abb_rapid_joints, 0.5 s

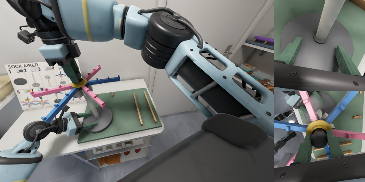R joints 135 -4 -88 54 -73 102 -16, 538 47 330, 0 0 -100, 97 -24 0, 30. L joints 55 30 -34 101 -105 64 -39, 529 78 60, 24 -79 -57, -96 -29 0, 70. Torso joints 430. Base. Head -26 43. Camera 176 -36 525, 66 -32 -68, -43 -90 0
T_ROB_R: MoveAbsJ [135.1,-4.2,-88.0,53.5,-73.1,102.3,-15.9], vmax, fine, tool0;
T_ROB_R: g_MoveTo 30.3;
T_ROB_L: MoveAbsJ [54.6,29.8,-33.6,100.8,-104.5,63.7,-39.0], vmax, fine, tool0;
T_ROB_L: g_MoveTo 70.1;
Set_torso [429.8];
Set_base [0.0,0.0,0.0];
Set_head [-25.6,42.7];

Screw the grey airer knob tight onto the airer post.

T_ROB_R: MoveAbsJ [138.1,-4.4,-93.6,53.2,-67.7,99.7,42.0], vmax, fine, tool0;
T_ROB_R: g_MoveTo 20.4;
T_ROB_L: MoveAbsJ [54.7,29.7,-33.9,100.6,-105.0,63.9,-38.9], vmax, fine, tool0;
T_ROB_L: g_MoveTo 70.0;
Set_torso [428.6];
Set_base [-0.1,-0.2,0.0];
